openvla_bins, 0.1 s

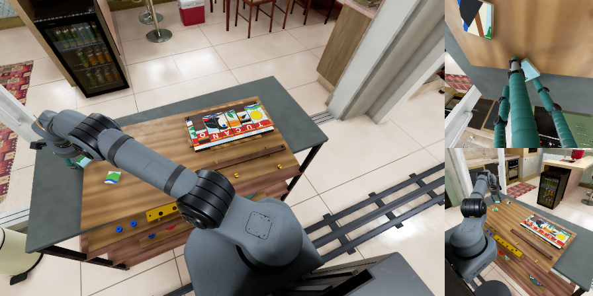R -590 39 859, -34 35 87, 78 62 5, 71. Base. Camera 767, 0 -57 -82

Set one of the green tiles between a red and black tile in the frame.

128 128 128 129 128 128 112 128 128 128
